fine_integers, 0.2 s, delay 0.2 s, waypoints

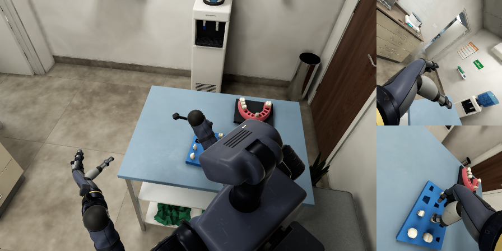R 510 -280 949, -15 7 -99, 49 -86 -14, 20, tips 15 23 124, 15 71 125, 6 43 74, -10 40 66, -21 39 60. L 510 218 1229, 58 -81 -5, -81 -58 5, 96, tips 15 12 123, 21 -106 124, 4 -106 125, -13 -107 122, -28 -104 102. Base. Camera -101 321 1997, 50 -43 -75, -64 -77 1
50956,-28017,94869,-29205,-7881,1992,1966,1467,2272,12397,1524,7137,12540,628,4338,7413,-991,4021,6596,-2136,3898,5952,51048,21759,122852,17050,-8262,15815,9600,1506,1197,12309,2112,-10564,12424,397,-10617,12530,-1256,-10691,12154,-2815,-10436,10223,0,0,0

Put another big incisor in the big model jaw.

50756,-24657,93600,-28833,-8862,2412,1938,1478,2319,12398,1516,7107,12535,623,4352,7438,-996,4027,6514,-2066,3911,5899,51032,21711,122840,17049,-8266,15811,9600,1505,1196,12310,2112,-10563,12425,397,-10616,12531,-1257,-10692,12154,-2815,-10435,10223,47,-4,-4
